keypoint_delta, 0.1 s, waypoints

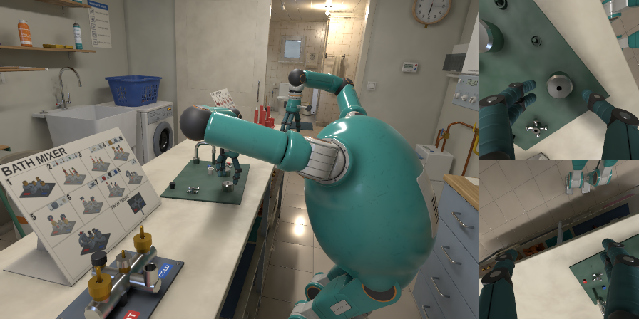R 245 300 1287, 0 100 1, -57 1 -82, 126, tips 0 -75 146, 12 74 147, -12 74 147. L -23 437 1060, -1 100 2, 62 2 -79, 71, tips 0 44 146, 12 -43 147, -12 -44 147. Base. Camera 501, 1 33 95, 100 -5 0

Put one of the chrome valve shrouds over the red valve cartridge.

R500500500 L499508499498501506503501495t500497500i500503500m500503500 B500500500
